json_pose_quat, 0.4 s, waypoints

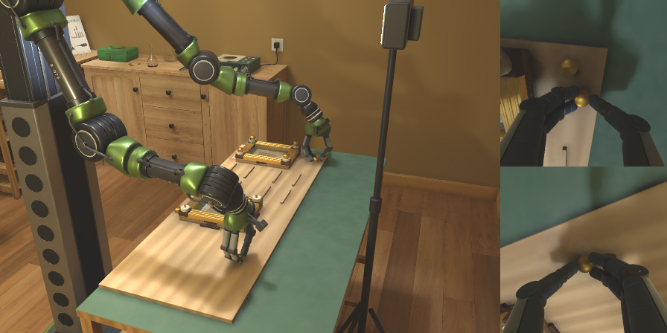R 589 -259 855, 0 0 -100, -35 -93 0, 13, tips 0 -16 145, 12 15 146, -12 15 147. L 690 383 855, 0 0 -100, 99 -10 1, 13, tips 0 16 145, 12 -14 146, -12 -15 147. Camera 888 -1212 1572, -25 87 -43, 96 27 -1
{"right": {"position": [0.589, -0.259, 0.855], "rotation": [0.001, 0.984, -0.180, 0.000], "gripper": 0.013, "thumb": [0.000, -0.016, 0.145], "index": [0.012, 0.015, 0.146], "middle": [-0.012, 0.015, 0.147]}, "left": {"position": [0.690, 0.383, 0.855], "rotation": [0.002, 0.743, 0.670, 0.001], "gripper": 0.013, "thumb": [0.000, 0.016, 0.145], "index": [0.012, -0.014, 0.146], "middle": [-0.012, -0.015, 0.147]}}

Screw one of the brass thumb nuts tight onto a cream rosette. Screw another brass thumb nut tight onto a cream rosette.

{"right": {"position": [0.512, -0.202, 0.908], "rotation": [-0.003, 1.000, -0.019, 0.000], "gripper": 0.000, "thumb": [0.000, -0.009, 0.143], "index": [0.012, 0.010, 0.145], "middle": [-0.012, 0.008, 0.145]}, "left": {"position": [0.642, 0.241, 0.908], "rotation": [0.003, 0.801, 0.599, 0.003], "gripper": 0.000, "thumb": [0.000, 0.008, 0.142], "index": [0.012, -0.009, 0.144], "middle": [-0.012, -0.008, 0.144]}}
